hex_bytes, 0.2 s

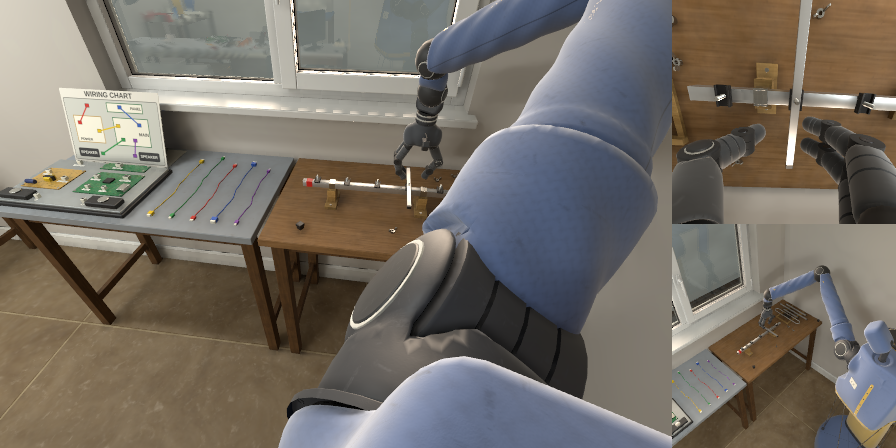R 255 535 896, -1 100 9, -99 -2 16, 47, tips 0 -36 177, 15 33 178, -15 34 178. Base. Head -63 40. Camera 653, 0 65 76, 100 0 0

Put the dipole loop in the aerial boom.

7A46966C68676617EEA16800800800800800800800800800800800800800800
